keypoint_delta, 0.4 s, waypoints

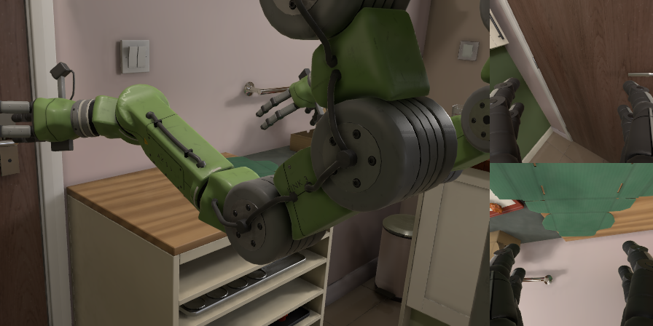R 121 256 1260, -36 68 63, -87 0 -50, 126, tips 18 -74 147, 18 74 147, -18 74 147, -18 -74 147. L -400 199 806, -98 14 12, 16 29 94, 126, tips 18 74 147, 18 -74 147, -18 -74 147, -18 74 147. Base. Camera 1327, 1 29 96, 100 -5 0

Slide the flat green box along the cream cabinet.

R500500501t500500500i500500500m500500500r500500500 L465493518549413561489444570 B500500500
